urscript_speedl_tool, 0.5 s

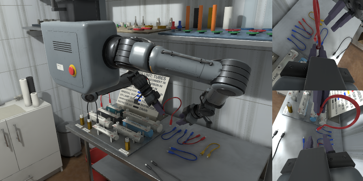R 220 556 1020, -44 63 64, 41 -49 77, 36. L 129 539 1088, 57 80 -17, -28 0 -96, 12. Base. Camera 1615, -1 35 94, 100 3 0

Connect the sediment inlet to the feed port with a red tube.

speedl(in_tool([-0.016, 0.005, 0.001, 0.23, -0.08, 1.04]), a=5) # right
rq_move(157) # right
speedl(in_tool([0.000, 0.000, 0.000, 0.00, 0.00, 0.00]), a=5) # left
rq_move(254) # left
set_base([0.000, 0.000, 0.000])
